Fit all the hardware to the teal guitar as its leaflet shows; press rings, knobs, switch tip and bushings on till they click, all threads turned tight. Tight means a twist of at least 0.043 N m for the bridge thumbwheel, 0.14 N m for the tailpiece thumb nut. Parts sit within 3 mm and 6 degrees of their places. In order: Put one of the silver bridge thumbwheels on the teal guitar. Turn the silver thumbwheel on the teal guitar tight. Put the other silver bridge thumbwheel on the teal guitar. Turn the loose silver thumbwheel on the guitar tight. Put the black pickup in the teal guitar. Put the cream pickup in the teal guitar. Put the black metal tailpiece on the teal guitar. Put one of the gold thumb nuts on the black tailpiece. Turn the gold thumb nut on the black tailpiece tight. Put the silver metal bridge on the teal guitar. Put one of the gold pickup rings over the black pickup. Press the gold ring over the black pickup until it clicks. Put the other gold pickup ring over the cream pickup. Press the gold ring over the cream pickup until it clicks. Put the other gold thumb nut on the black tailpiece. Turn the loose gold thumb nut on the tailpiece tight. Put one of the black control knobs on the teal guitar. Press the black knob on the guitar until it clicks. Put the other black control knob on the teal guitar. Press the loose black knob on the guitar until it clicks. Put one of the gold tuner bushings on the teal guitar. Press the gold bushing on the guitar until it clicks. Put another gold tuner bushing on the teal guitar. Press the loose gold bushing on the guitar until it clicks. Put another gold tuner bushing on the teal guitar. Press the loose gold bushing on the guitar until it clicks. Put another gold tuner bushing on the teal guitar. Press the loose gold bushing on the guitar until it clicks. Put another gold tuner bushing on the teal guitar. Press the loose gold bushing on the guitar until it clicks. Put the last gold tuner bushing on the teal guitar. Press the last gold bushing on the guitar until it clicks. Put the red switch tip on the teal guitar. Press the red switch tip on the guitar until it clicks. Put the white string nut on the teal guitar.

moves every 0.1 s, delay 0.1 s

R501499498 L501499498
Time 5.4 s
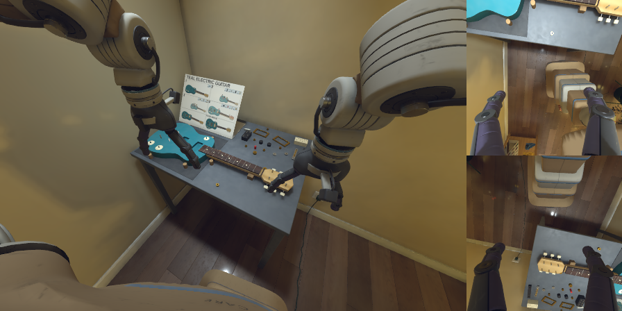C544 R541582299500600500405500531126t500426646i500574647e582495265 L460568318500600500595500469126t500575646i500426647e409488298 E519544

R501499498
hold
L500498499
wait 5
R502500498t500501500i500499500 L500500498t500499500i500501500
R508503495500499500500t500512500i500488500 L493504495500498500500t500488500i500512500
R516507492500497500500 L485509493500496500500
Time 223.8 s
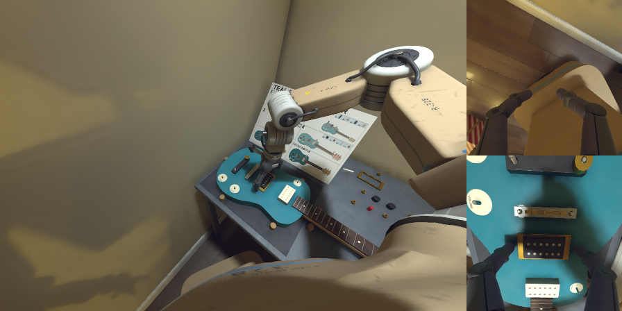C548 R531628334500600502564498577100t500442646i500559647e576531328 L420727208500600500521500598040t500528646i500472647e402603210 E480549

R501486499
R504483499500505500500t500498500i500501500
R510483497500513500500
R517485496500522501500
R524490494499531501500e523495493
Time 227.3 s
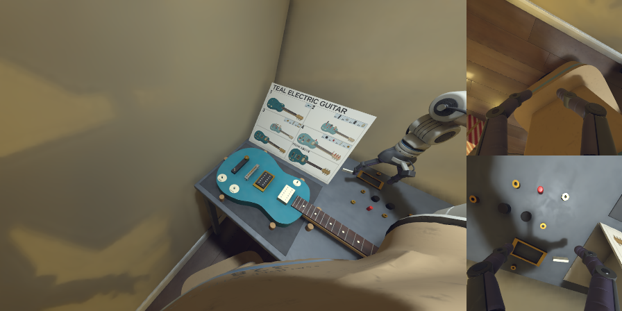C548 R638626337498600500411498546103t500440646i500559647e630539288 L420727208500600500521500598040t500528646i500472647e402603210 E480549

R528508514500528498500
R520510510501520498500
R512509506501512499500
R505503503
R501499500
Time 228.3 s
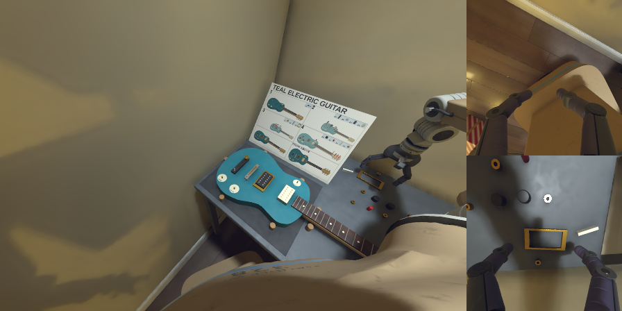C548 R648631342500600500431500573103t500440646i500559647e625541298 L420727208500600500521500598040t500528646i500472647e402603210 E480549

R498514500
R498519500
R498519500
R499514499
R500509499
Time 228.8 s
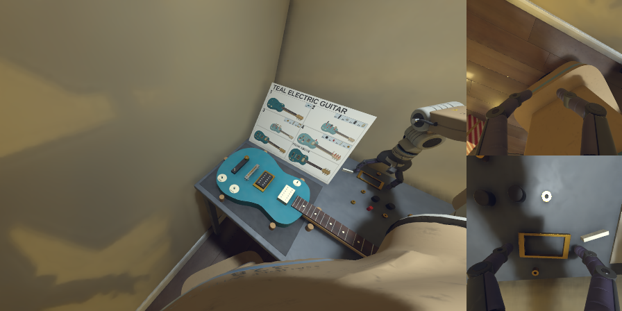C548 R648640342500600500431500573103t500440646i500559647e622545300 L420727208500600500521500598040t500528646i500472647e402603210 E480549

R499504499
hold
Rt500506500i500495500
hold
hold
Ri500494500
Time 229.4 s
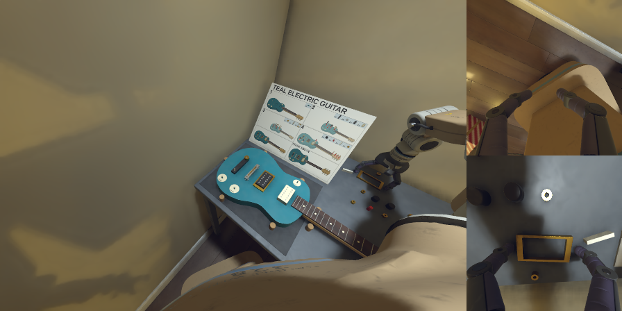C548 R648641343500600500431500573099t500442646i500558646e622545301 L420727208500600500521500598040t500528646i500472647e402603210 E480549

Ri500493500
Rt500498500
Ri500493501
Ri500492501
hold
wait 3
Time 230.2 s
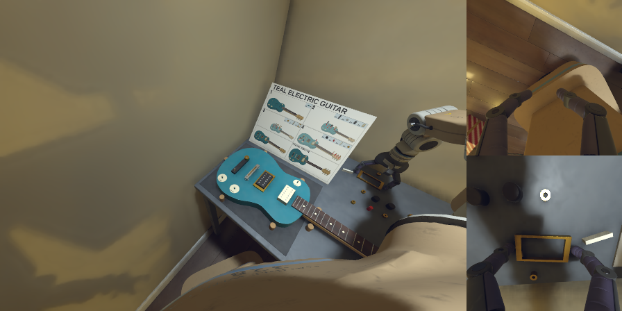C548 R648641343500600501431499572094t500442646i500552646e622545301 L420727208500600500521500598040t500528646i500472647e402603210 E480549

Ri500494500
Rt500504501i500496501
Rt500508501i500490501
Rt500510501i500487501
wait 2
R500498498t500507500
R500495498i500487500
R500490498
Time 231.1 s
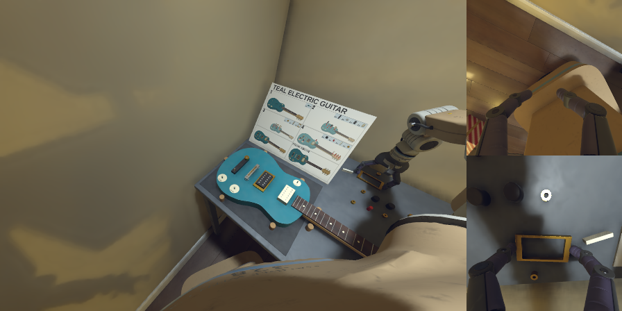C548 R648641343500600500431500573088t500446646i500550647e622545300 L420727208500600500521500598040t500528646i500472647e402603210 E480549

R498485498500499500500
R490480495500495501500
R481478489499490501500
R467481482499483501500
R455485478499477502500
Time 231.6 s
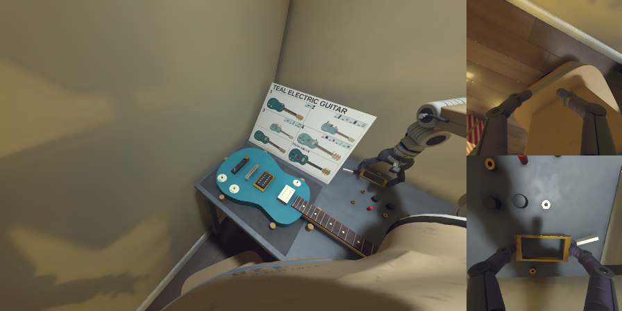C548 R642633340499600500424500565088t500445646i500549647e628540292 L420727208500600500521500598040t500528646i500472647e402603210 E480549

R449488477500473502500
R447491477500472502500
R446493479499473503500
R446493481499474503500
R444493484499475502500
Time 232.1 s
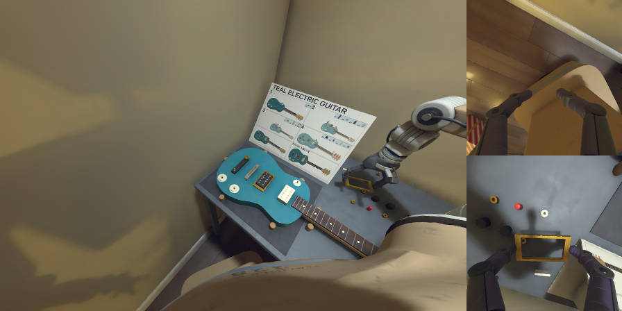C548 R615628329497600499402498521088t500445646i500549647e633539283 L420727208500600500521500598040t500528646i500472647e402603210 E480549

R444493486500475501500
R444493487500475501500
R444493489500476501500e485497529 Le500501500
R443492491500475501500
R444490494500474500500
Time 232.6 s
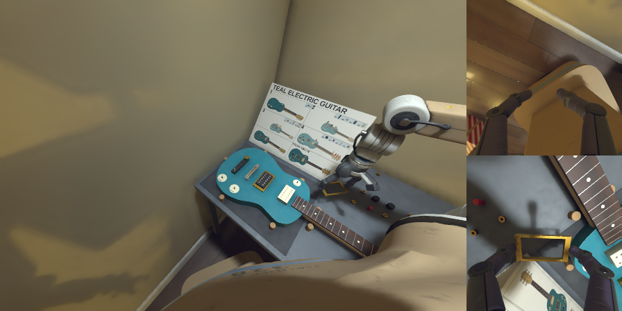C548 R586625322498600499403498476088t500445646i500549647e626537296 L420727208500600500521500598040t500528646i500472647e402603210 E480549

R442491493500473500500e464489545
R443491494501474500500e457482544
R448493495501475500500e454483539
R455497496501477500500e455490531
R466504497501483500500e465498523
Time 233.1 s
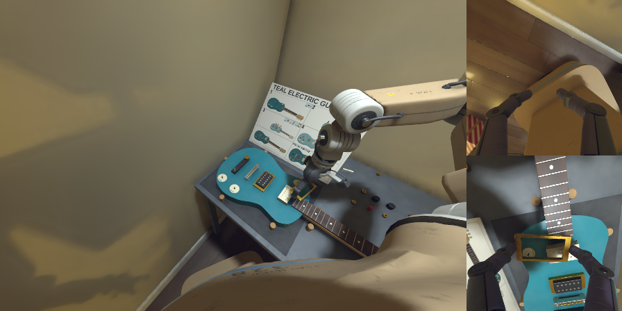C548 R557621319500600500425499433088t500445646i500549647e603530318 L420727208500600500521500598040t500528646i500472647e402603210 E480549

R478510498500489500500t500508501 Le502500501
R490508498500495500500
hold
R500498499500500501500
R501498499500500501500
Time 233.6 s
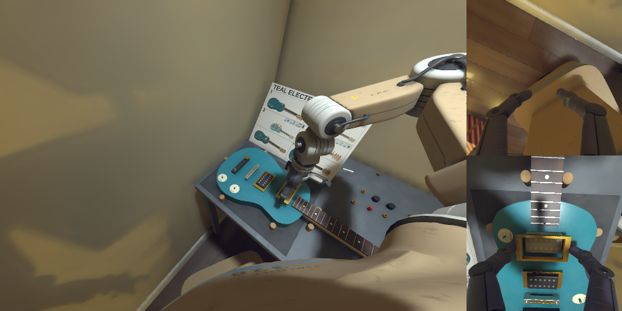C548 R549624319500600500436500423087t500445646i500549647e596532322 L420727208500600500521500598040t500528646i500472647e402603210 E480549

hold
hold
R500500499499500500500
R501502497498499500500
R501502497
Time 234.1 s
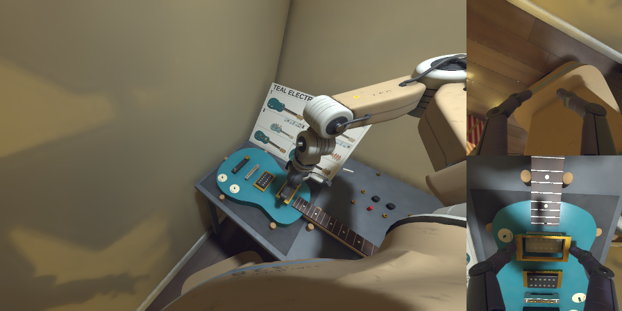C548 R549624319500600499436499423087t500445646i500549647e597533322 L420727208500600500521500598040t500528646i500472647e402603210 E480549

R500502499
R500503499
R500504499
R500505499
R500507499
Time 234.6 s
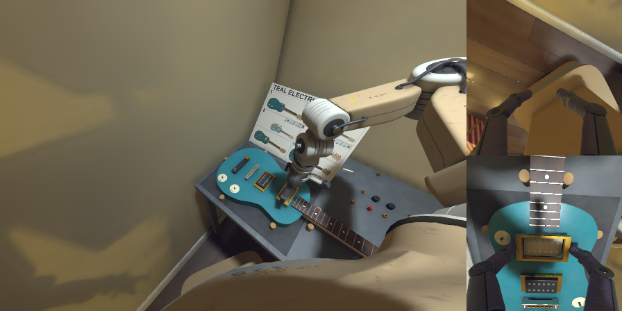C548 R549627318500600498437498423087t500445646i500549647e596534322 L420727208500600500521500598040t500528646i500472647e402603210 E480549

R501506499
R501503499
R500501499
hold
hold
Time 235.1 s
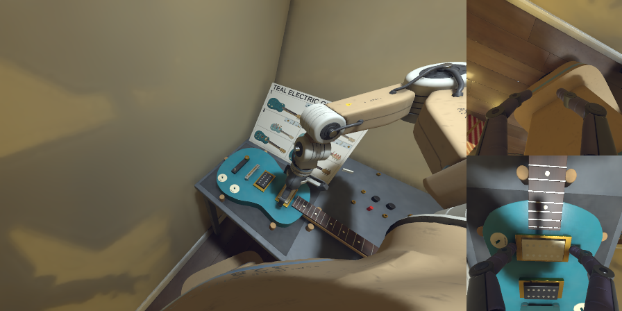C548 R549630318500600498437498423087t500446647i500550647e596536322 L420727208500600500521500598040t500528646i500472647e402603210 E480549

hold
Rt500504500i500494500
Rt500499500i500499500
Rt500498500i500502500
Rt500496500i500504500
Rt500495500i500507500
Rt500497500
Rt500500499
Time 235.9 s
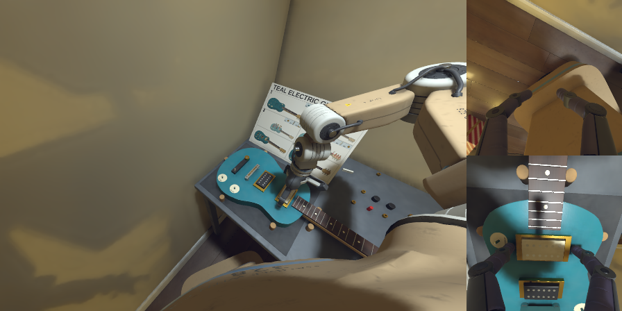C548 R549630318500600498437498423099t500440647i500556647e596536322 L420727208500600500521500598040t500528646i500472647e402603210 E480549

hold
Rt500501500
hold
R500496499
R500492500
R500491500
R501495500
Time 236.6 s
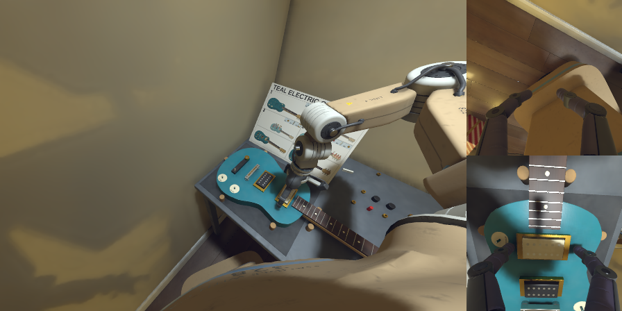C548 R549628319500600498437498423099t500442646i500558646e597534322 L420727208500600500521500598040t500528646i500472647e402603210 E480549

hold
hold
hold
Rt500512500i500488500
hold
Ri500488500
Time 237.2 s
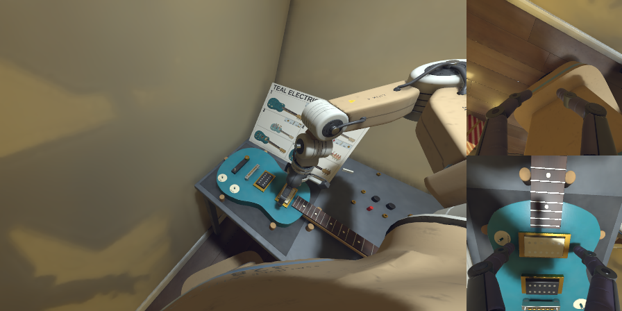C548 R549627319500600498437498423089t500447647i500553647e597534322 L420727208500600500521500598040t500528646i500472647e402603210 E480549

Rt500505499i500495500
Rt500503500i500497500
Rt500497500i500491500
Rt500513499i500470495
Rt500501500i500495500
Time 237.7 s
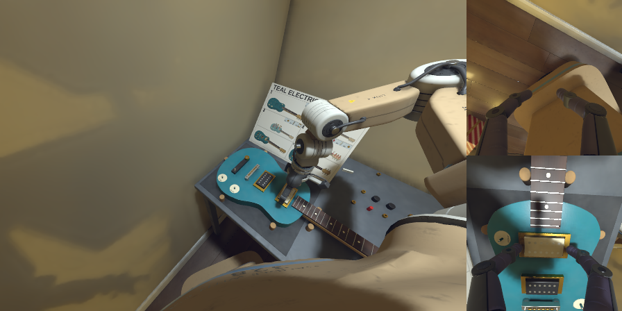C548 R549627319500600498437498423071t500454646i500541646e597534322 L420727208500600500521500598040t500528646i500472647e402603210 E480549

R500500499t500501500i500507501
R500503500t500496500i500512501
R500507499i500513501
R500510499i500512501
R501512499i500512502
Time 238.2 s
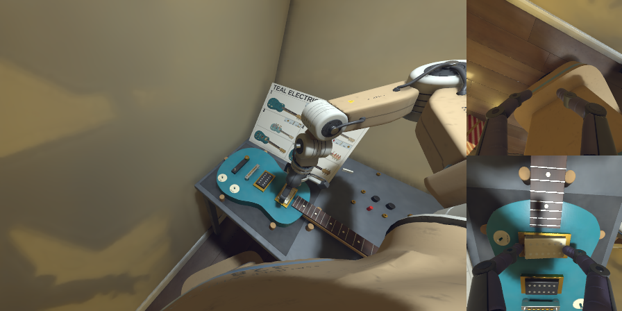C548 R549628319499600498437497423066t500456646i500538645e597535322 L420727209500600500521500598040t500528646i500472647e402603210 E480549

R501513499i500513503
R501512499
Rt500500501
R501508499i500509503e494502503
R501503498
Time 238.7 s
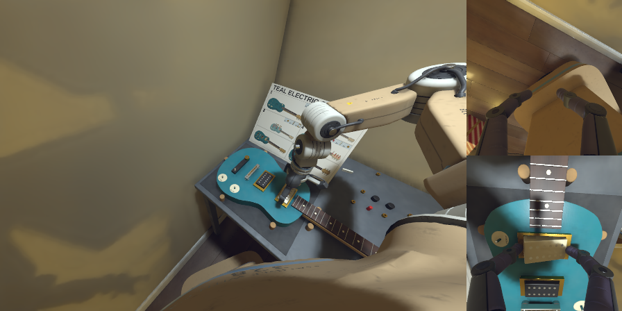C548 R549629320499600498437497423071t500456645i500543645e597535323 L420727209500600500521500598040t500528646i500472647e402603211 E480549

R501500498t500497501i500512503
R500498498t500496501
R500497498t500485500i500514499
Rt500481499i500506498
Ri500503499
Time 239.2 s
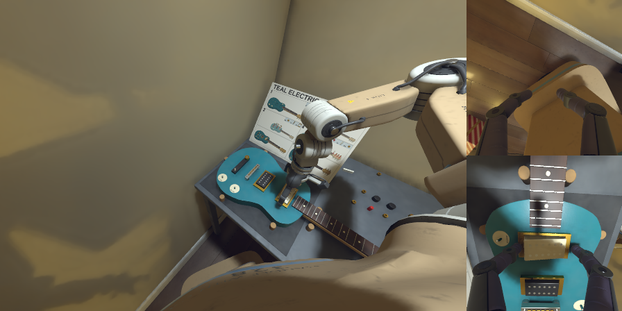C548 R549627319500600498437498423093t500448647i500557648e597534322 L420727208500600500521500598040t500528646i500472647e402603210 E480549

Rt500496499i500499499
R500501499t500503500i500499500
R500506499
R500506499
R500503499
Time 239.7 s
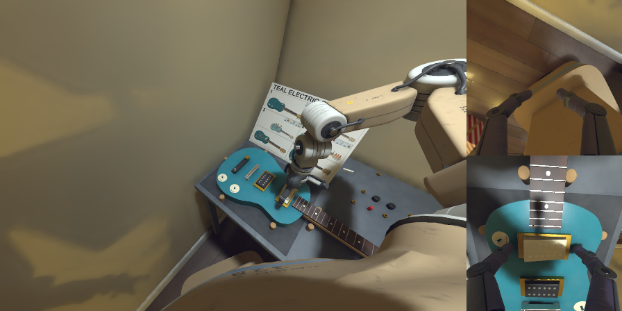C548 R549629319500600498437498423100t500441646i500558647e596535322 L420727208500600500521500598040t500528646i500472647e402603210 E480549

hold
hold
Rt500504500i500495500
hold
Ri500495500
Rt500503500i500495500
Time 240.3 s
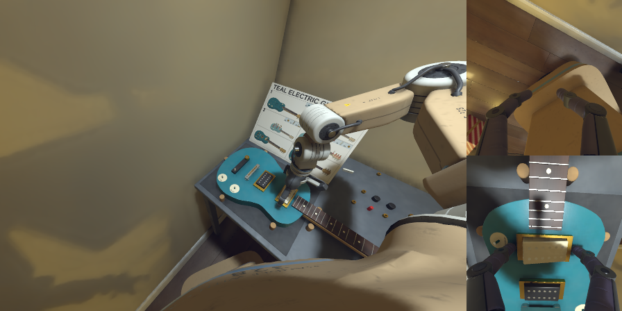C548 R549630319500600498437499423093t500444646i500554647e596535322 L420727208500600500521500598040t500528646i500472647e402603210 E480549

Rt500503500
Rt500503500i500499500
Rt500504500
Rt500501501i500496501
Rt500504501i500491501
hold
R501499499i500492500
R501497500
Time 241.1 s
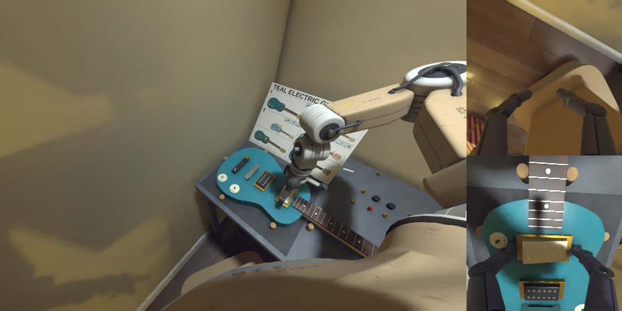C548 R549630319500600498437499423089t500447646i500552647e596535322 L420727208500600500521500598040t500528646i500472647e402603210 E480549

R500496500
R500496499i500492500
R500496499t500504500i500492500
Rt500505500i500492500
Ri500493500
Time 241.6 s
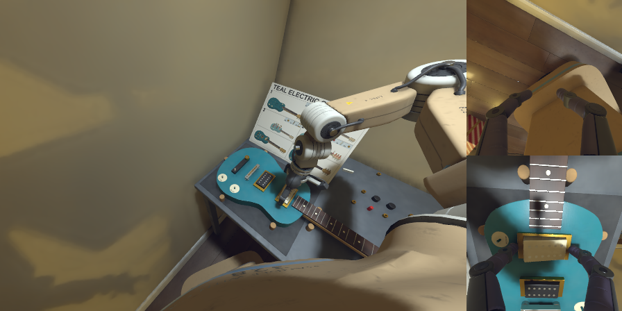C548 R549628319500600498437498423082t500449646i500547647e596534322 L420727208500600500521500598040t500528646i500472647e402603210 E480549

Rt500504500
hold
R500498499t500503500i500497500
R500497499t500499500i500501500
R500494499t500497500i500507500
R501489499t500495500i500508500
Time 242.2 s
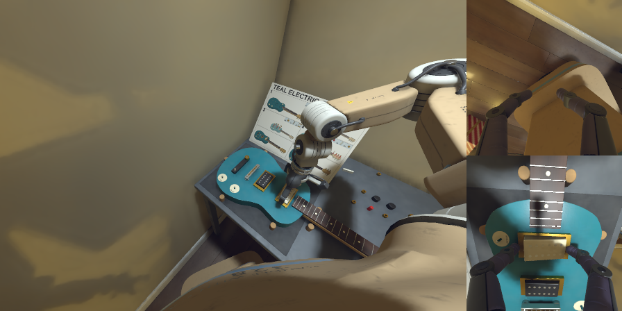C548 R549627319500600498437498423080t500450646i500546647e596534322 L420727208500600500521500598040t500528646i500472647e402603210 E480549

R501486499t500513500i500488500
R500487499i500488500
R500491499
R500495499t500510500i500488500
Rt500511500i500488500
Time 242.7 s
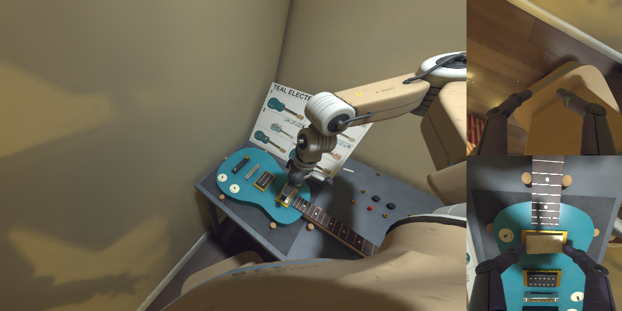C548 R549622319500600498437498423057t500463646i500537647e597531321 L420727208500600500521500598040t500528646i500472647e402603210 E480549

Rt500511500i500488500
R500500499t500503499i500496499
R500503499t500505498i500492498
R500504499t500502499i500497499
R501503499t500506499i500493499
